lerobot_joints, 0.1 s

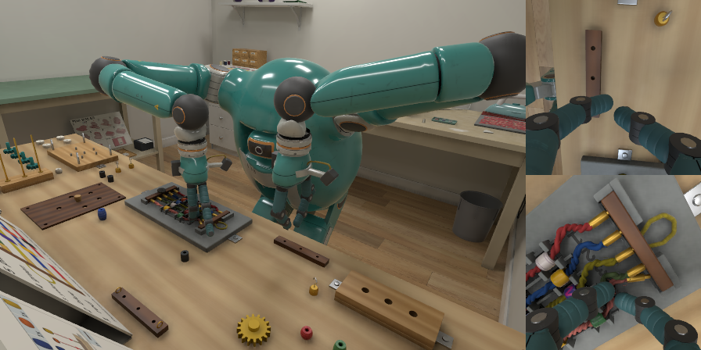R joints 123 41 -82 110 96 -82 37, 418 17 33, 1 2 -100, 54 84 2, 47, tips 0 -8 144, 12 104 128, -12 8 147. L joints 151 90 -115 131 -68 77 62, 381 243 93, -7 0 -100, 100 0 -7, 48, tips 0 9 145, 12 -9 146, -12 -103 128. Torso joints 355. Base. Camera 851 517 434, -73 -54 -42, -60 80 4
{"right_j1.pos": 122.7, "right_j2.pos": 41.4, "right_j3.pos": -82.0, "right_j4.pos": 109.6, "right_j5.pos": 95.7, "right_j6.pos": -81.8, "right_j7.pos": 37.1, "right_grip.pos": 37, "right_thumb_x.pos": 0.0, "right_thumb_y.pos": -7.7, "right_thumb_z.pos": 144.3, "right_index_x.pos": 11.5, "right_index_y.pos": 103.6, "right_index_z.pos": 128.3, "right_middle_x.pos": -11.5, "right_middle_y.pos": 8.3, "right_middle_z.pos": 146.5, "left_j1.pos": 150.8, "left_j2.pos": 90.3, "left_j3.pos": -115.1, "left_j4.pos": 130.8, "left_j5.pos": -68.3, "left_j6.pos": 77.1, "left_j7.pos": 61.9, "left_grip.pos": 38, "left_thumb_x.pos": 0.0, "left_thumb_y.pos": 9.2, "left_thumb_z.pos": 145.2, "left_index_x.pos": 11.5, "left_index_y.pos": -8.5, "left_index_z.pos": 146.3, "left_middle_x.pos": -11.5, "left_middle_y.pos": -103.4, "left_middle_z.pos": 128.0, "t1.pos": 354.6, "forward.pos": 0.0, "left.pos": 0.0, "turn_left.pos": 0.0}

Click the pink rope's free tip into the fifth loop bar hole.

{"right_j1.pos": 122.2, "right_j2.pos": 41.9, "right_j3.pos": -82.2, "right_j4.pos": 109.8, "right_j5.pos": 93.7, "right_j6.pos": -80.4, "right_j7.pos": 40.1, "right_grip.pos": 38, "right_thumb_x.pos": 0.0, "right_thumb_y.pos": -9.8, "right_thumb_z.pos": 146.2, "right_index_x.pos": 11.5, "right_index_y.pos": 103.6, "right_index_z.pos": 128.4, "right_middle_x.pos": -11.5, "right_middle_y.pos": 8.9, "right_middle_z.pos": 146.7, "left_j1.pos": 150.8, "left_j2.pos": 90.2, "left_j3.pos": -115.1, "left_j4.pos": 130.7, "left_j5.pos": -68.3, "left_j6.pos": 77.1, "left_j7.pos": 61.8, "left_grip.pos": 38, "left_thumb_x.pos": 0.0, "left_thumb_y.pos": 9.1, "left_thumb_z.pos": 145.2, "left_index_x.pos": 11.5, "left_index_y.pos": -8.4, "left_index_z.pos": 146.3, "left_middle_x.pos": -11.5, "left_middle_y.pos": -103.5, "left_middle_z.pos": 127.9, "t1.pos": 354.4, "forward.pos": 0.1, "left.pos": 0.0, "turn_left.pos": 0.0}
